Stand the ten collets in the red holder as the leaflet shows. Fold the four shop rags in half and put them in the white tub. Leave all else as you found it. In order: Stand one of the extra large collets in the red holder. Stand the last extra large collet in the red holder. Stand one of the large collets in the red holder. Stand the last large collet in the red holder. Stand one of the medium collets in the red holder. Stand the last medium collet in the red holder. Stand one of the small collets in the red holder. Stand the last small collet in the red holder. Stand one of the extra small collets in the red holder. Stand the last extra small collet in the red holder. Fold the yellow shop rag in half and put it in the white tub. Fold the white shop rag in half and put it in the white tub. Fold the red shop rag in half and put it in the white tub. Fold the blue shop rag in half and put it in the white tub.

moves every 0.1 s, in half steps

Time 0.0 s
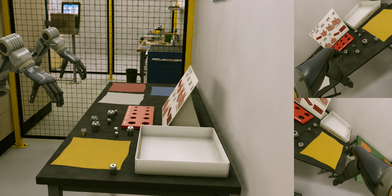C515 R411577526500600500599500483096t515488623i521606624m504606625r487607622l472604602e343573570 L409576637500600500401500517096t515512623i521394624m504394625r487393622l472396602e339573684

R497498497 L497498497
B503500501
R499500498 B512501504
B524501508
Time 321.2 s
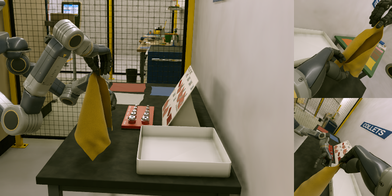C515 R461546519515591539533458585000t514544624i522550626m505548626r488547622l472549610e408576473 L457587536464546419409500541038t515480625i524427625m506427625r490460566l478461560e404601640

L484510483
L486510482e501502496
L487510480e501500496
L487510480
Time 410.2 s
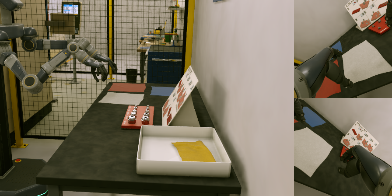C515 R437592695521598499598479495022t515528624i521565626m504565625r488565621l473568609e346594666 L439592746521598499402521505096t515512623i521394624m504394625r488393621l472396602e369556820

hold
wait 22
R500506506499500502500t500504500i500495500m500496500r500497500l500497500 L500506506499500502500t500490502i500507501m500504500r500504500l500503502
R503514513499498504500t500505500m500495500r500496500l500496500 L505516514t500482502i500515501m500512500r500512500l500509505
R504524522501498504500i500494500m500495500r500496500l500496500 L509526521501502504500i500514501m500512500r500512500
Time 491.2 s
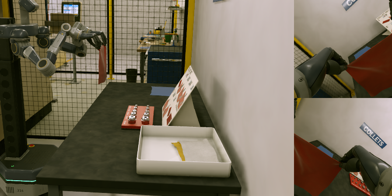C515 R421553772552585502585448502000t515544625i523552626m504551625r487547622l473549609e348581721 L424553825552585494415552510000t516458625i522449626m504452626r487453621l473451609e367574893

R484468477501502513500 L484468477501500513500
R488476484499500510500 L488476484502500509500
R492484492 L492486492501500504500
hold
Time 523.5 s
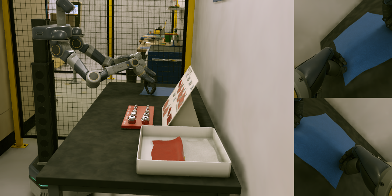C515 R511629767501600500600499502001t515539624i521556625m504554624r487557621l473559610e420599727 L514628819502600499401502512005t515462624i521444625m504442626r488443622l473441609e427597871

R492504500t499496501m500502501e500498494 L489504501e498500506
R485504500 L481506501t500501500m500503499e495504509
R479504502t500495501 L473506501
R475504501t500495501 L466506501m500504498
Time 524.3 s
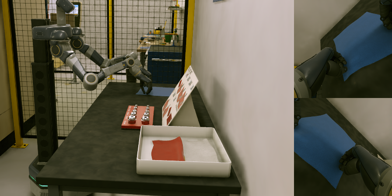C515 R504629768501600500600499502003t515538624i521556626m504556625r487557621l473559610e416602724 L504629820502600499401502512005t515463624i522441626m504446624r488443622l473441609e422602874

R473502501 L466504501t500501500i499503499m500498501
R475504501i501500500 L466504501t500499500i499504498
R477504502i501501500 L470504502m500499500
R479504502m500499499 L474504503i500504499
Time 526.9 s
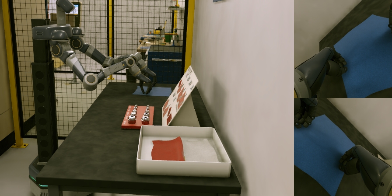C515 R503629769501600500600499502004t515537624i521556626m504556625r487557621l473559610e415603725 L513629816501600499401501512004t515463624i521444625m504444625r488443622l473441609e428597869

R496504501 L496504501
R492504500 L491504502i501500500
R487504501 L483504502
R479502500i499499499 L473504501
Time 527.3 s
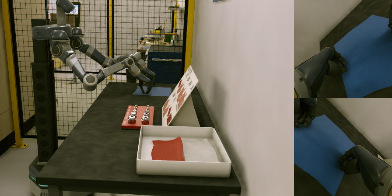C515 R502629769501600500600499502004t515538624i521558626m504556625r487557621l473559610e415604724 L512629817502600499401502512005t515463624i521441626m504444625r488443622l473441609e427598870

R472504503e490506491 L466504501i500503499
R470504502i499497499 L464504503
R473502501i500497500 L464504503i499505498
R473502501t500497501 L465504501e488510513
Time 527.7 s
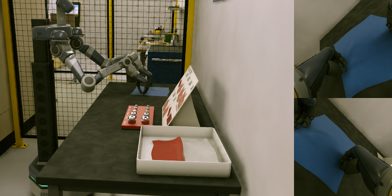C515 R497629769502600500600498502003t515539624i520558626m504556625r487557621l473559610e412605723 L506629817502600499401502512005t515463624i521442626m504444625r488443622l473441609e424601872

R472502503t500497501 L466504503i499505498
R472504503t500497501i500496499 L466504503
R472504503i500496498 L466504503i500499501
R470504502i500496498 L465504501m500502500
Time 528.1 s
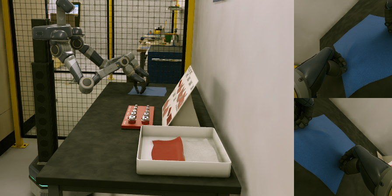C515 R492629769502600500600498502002t515539624i521556626m504556625r487557621l473559610e409608722 L499629817502600499401502512004t515462624i520446624m504442625r488443622l473441609e421604875

R470502502 L465504501
R473502501i500501500 L466504503i500499500
R473502501t500494501i500503501 L466504503m500503499
R472502503 L464504503m500504499
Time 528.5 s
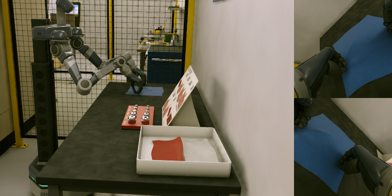C515 R487629769501600500600499502001t515540624i521555625m504556625r487557621l473559610e406610722 L493628818502600499401502512005t515463624i521444625m504441626r488443622l473441609e417607876

R472502503 L465504501m500504499
R473502501t501494501 L466504503m500504499
R475502501t501493502 L466504501m500504499
R474502503 L466504501
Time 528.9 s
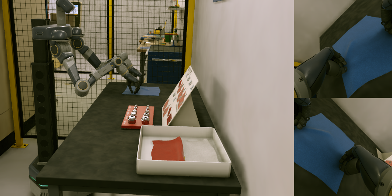C515 R482629769501600500600499502002t515539624i521556625m504556625r487557621l473559610e402613722 L486629818502600499401502512005t515463624i521444625m504443626r488443622l473441609e414610877

R472502503 L466504503e485508508
R473502501 L464502503m501503499
R472502503e489506495 L465502501
R474502503t499493501 L468502502
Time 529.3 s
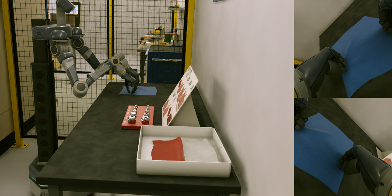C515 R478629770501600500600499502003t516538624i521556625m504556625r487557621l473559610e399614721 L481629818502600499401502512004t515463624i521444625m504445625r488443622l473441609e410612878

R479502500 L475502501
R483502502t499494501 L479502500m500501499
R487502501 L483502502
R491502502t499495502
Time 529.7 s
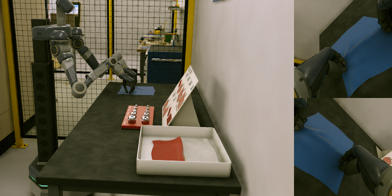C515 R474629770501600500600499502005t515536624i521556625m504556625r487557621l473559610e398615721 L476629818501600499401501512003t515462624i521443625m504445624r488443622l473441609e408614878

R494502500 Lm500499501
Lm500498501
Lt500501501i501502500
hold
Lt500502501i500503500 B499500500
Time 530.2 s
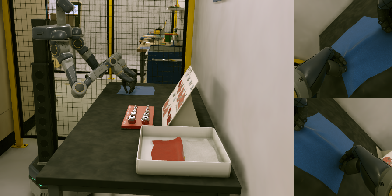C515 R474629770501600500600499502004t515537625i521556625m504556625r487557621l473559610e398615721 L476629818501600499401501512004t515462625i522443626m504444625r488443622l473441609e408614878

Rt500494501 Li500503499 B497500500
B495500500
B493500500
Rt500493502 B491500500
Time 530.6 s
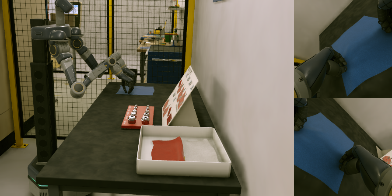C515 R471629770501600500600499502003t515538624i521556625m504556625r487557621l473559610e396615721 L473629818501600499401501512003t515461624i521445625m504442626r488443622l473441609e406614879

Rt500493502 Lt500504501i500499501 B490500500
Lt500504500i500498500 B489501500
B488501500
Lm499502500 B486500500
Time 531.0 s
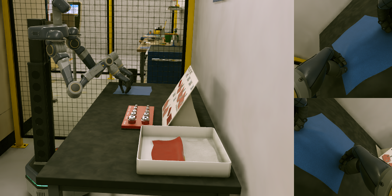C515 R466629770501600500600499502003t515538625i521556625m504556625r487557621l473559610e391615721 L468629819501600499401501512007t515464624i521444625m504441626r488443622l473441609e401614879

Lm499503499 B485500500
Lt500499500 B485500500
Rt500492501 Lt500498500m500505499 B485500500
Lm501504499 B484501500
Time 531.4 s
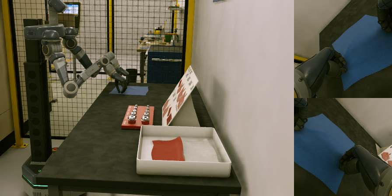C515 R459629771501600500600499502004t515537624i521556625m504556625r487557621l473559610e384616722 L461629819501600499401501512005t515463624i521443625m503443626r488443622l473441609e394614879

Lt500499500 B484501500
B484500500
B484500500
B485500500
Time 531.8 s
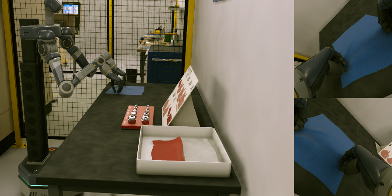C515 R452629771501600500600499502005t515536624i521556625m504556625r487557621l473559610e377616722 L454629819501600500401501512004t515462624i521443625m504444625r488443622l473441609e387614880

Lt500501500 B486500500
Rt500495501 B487500500
B488501500
Lm500502499 B490501500
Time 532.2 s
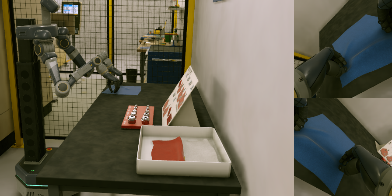C515 R447629771501600500600499502005t515536624i521556625m504556625r487557621l473559610e371615722 L449629820501600500401501512004t515463624i521443625m504444625r488443622l473441609e382614880

Rt500496502 B491500500
B493500500
Lt500501501 B494500500
Lm500501500 B496500500
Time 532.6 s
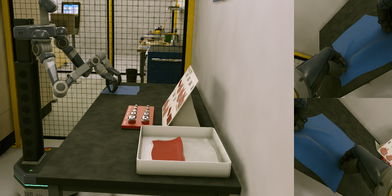C515 R444629771501600500600499502002t515539624i521556625m504556625r487557621l473559610e368615723 L446629820501600500401501512003t515462624i521443625m504444625r488443622l473441609e378614880

hold
hold
hold
R498500499t500493501 L498492499t500502500
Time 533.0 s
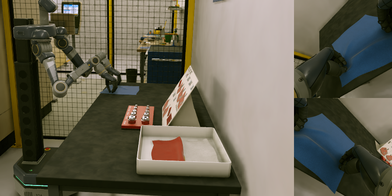C515 R444629771501600500600499502003t515538625i521556625m504556625r487557621l473559610e368615723 L445629820501600500401501512004t515462625i521443625m504444625r488443622l473441609e378614880

L498484501
L491480504t500501500
L479482507t500499500m500499500
Rt499496501 L475488510t500499500
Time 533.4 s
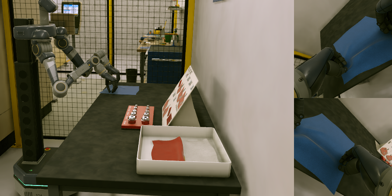C515 R444629771501600500600499502006t515535625i521556625m504556625r487557621l473559610e368615723 L443625821501600499401501512004t515463625i521443625m504445625r488443622l473441609e378614880

L475496510
Rt499497500 L477498508
Rt500498500 L484500506
L491500502
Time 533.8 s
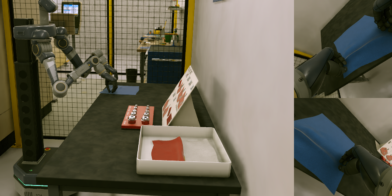C515 R444629771501600500600499502006t515535624i521556625m504556625r487557621l473559610e368615723 L439625822501600499401501512004t515463625i521443625m504444625r488443622l473441609e375616881

hold
Rt499499500
Rt499499500
Rt499499500
Rt499500501
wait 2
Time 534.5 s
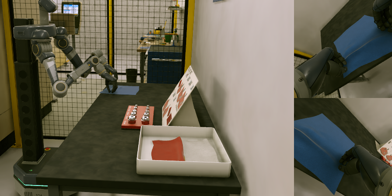C515 R444629771501600500600499502005t515536625i521556625m504556625r487557621l473559610e368615723 L439625822501600499401501512004t515463625i521443625m504444625r488443622l473441609e375616881

Rt499500500
hold
Rt500501499
hold
Rt500501500 L496504499
L494512498
L494518500
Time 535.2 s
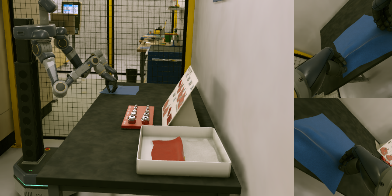C515 R443629771501600500600499502005t515536625i521556625m504556625r487557621l473559610e368615723 L438626822501600500401501512004t515463625i521443625m504444625r488443622l473441609e374616881

L494518500
Rt499502499 L496512501
hold
L496502501
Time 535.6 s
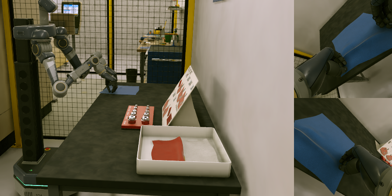C515 R443629771501600500600499502003t515538624i521556625m504556625r487557621l473559610e368615723 L438629822501600499401501512004t515462624i521443625m504444625r488443622l473441609e372618881

L492502500
Rt500501500 L485502500
L479502500t500502500
Rt500501500 L477502502
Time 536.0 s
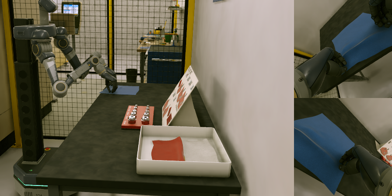C515 R444629771501600500600499502004t515537624i521556625m504556625r487557621l473559610e368615723 L436629822501600500401501512003t515461624i521443625m504443625r488443622l473441609e370619881

L477502502e486506505
L479502500t500502500e491504504
L482502499e491504502
L485502500t500502501
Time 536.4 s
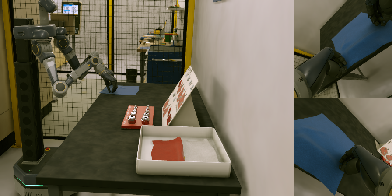C515 R444629771501600500600499502004t515538624i521556625m504556625r487557621l473559610e368615723 L432629823502600499401502512005t515463624i521443625m504443625r488443622l473441609e368620881

Li499501501
Lt501502501
Lm501502500
Rt501500499 Lm500501500
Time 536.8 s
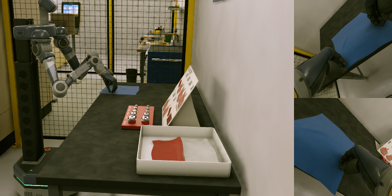C515 R444629771501600500600499502003t515538624i521556625m504556625r487557621l473559610e368615723 L431629822501600499401502512004t515463624i521444626m504444625r488443622l473441609e367620881

Li500500499m500500501
L498500501m500499500
Rt500500501 L500490500
L511484499
L525486499t500499500
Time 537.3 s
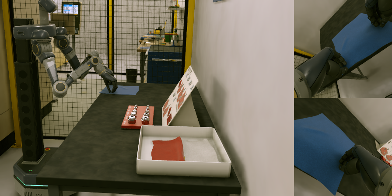C515 R444629771501600500600499502003t515538624i521556625m504556625r487557621l473559610e368615723 L432627822501600500401501512006t516464625i521444625m504444625r488443622l473441609e370619881

Rt500499500 L534494497
L538500496
L530508496t499499500
L517514498
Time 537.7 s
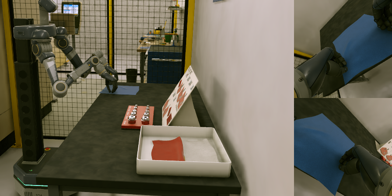C515 R444629771501600500600499502004t515538624i521556625m504556625r487557621l473559610e368615723 L440627822501600500401501512005t516463625i521444625m504443625r488443622l473441609e375616881

L504514499
L500508500
L496504501
R496500501 L491504502
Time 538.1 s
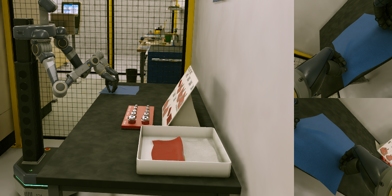C515 R443629771501600500600499502004t515537624i521556625m504556625r487557621l473559610e367615723 L441629822501600500401501512004t515463625i521444625m504444625r488443622l473441609e374616880

R491500502 L485504502
R487498501 L477502502m499501500
R485498502 L471502500t501501500
R483498502 L471502500e484508504
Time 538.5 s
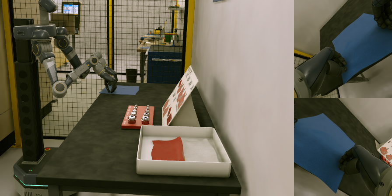C515 R441629772501600500600499502003t515538624i521556625m504556625r487557621l473559610e366616723 L438629822501600500401502512004t515462624i521444625m503442626r488443622l473441609e371618880

R485500500 L472504503t501502499m500503499e486506505
R487500501 L475504501t500501500
R489500501 L479504502
R491500502 L481502501m501504499
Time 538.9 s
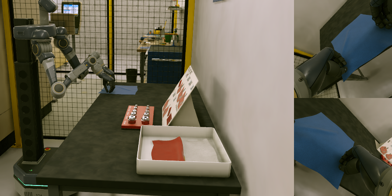C515 R439629772501600500600499502003t515538624i521556625m504556625r487557621l473559610e364617723 L434629822502600499401502512005t516463624i521444625m503442625r488443622l473441609e369619881

hold
L492502500
hold
Lt499501501
hold
Rt500498501 L496498499t499502501
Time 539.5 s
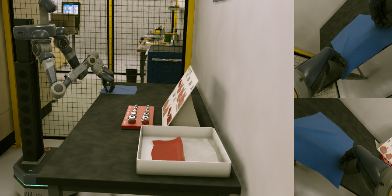C515 R439629772501600500600499502003t515538624i521556625m504556625r487557621l473559610e364618723 L432629822501600500401501512003t515461624i521444625m504444625r488443622l473441609e368620881

L500490500
L510486501m500501500
L525490501t500500499m500499500
L525502499m500498500
